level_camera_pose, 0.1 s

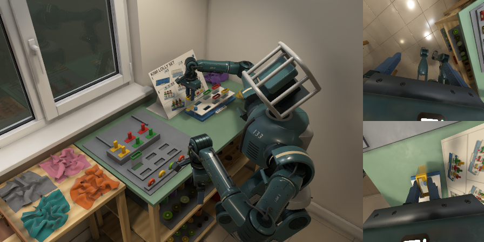R 54 977 1523, 0 100 -1, -74 0 67, 21. L 66 887 778, 0 100 0, -7 0 100, 110. Base. Camera 1136, 0 60 80, 100 0 0
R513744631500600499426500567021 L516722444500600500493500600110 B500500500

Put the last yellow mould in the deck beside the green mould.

R520744643500600499426500567000
